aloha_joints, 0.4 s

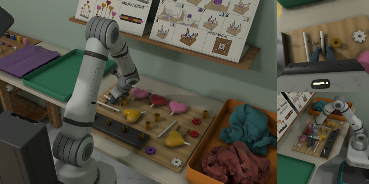R joints 0 29 119 55 37 58, 542 109 805, 13 49 -86, 97 -25 0, 24. Torso joints 391. Base. Camera -497 -480 1685, 75 33 -57, 41 -91 2
[0.001, 0.506, 2.082, 0.955, 0.642, 1.014, 0.21, 0.391, 0.000, 0.000, 0.000]

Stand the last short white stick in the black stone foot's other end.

[0.001, 0.506, 2.082, 0.956, 0.641, 1.013, 0.00, 0.391, 0.000, 0.000, 0.000]
